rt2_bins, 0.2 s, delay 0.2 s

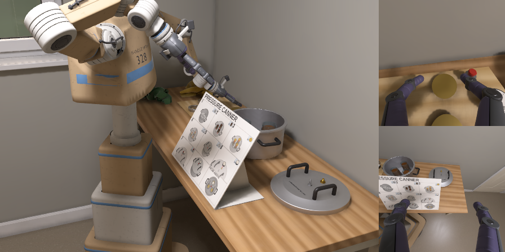R 345 -338 466, 62 26 -74, 47 -88 9, 126, tips 0 -74 146, 0 74 147. L 430 549 68, 74 34 -57, 42 -91 0, 74, tips 0 46 146, 0 -45 147. Base. Camera 478 -1451 801, -13 91 -40, 99 15 1

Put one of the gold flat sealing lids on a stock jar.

0 128 128 128 128 128 128 0 128 128 128 128 128 128 128 128 126 128 128 128 105 128 128 128 128 128 128 128 128 128
